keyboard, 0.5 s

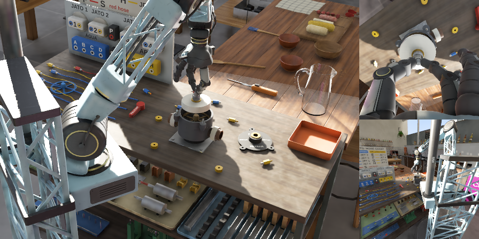R 98 958 1641, 0 100 0, -51 0 86, 6, tips 0 -18 175, 30 95 177, 0 12 178, -30 101 174. Base. Camera 2010, 2 56 83, 100 -4 0

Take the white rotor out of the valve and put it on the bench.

> a96 r8 w14 j1 x6
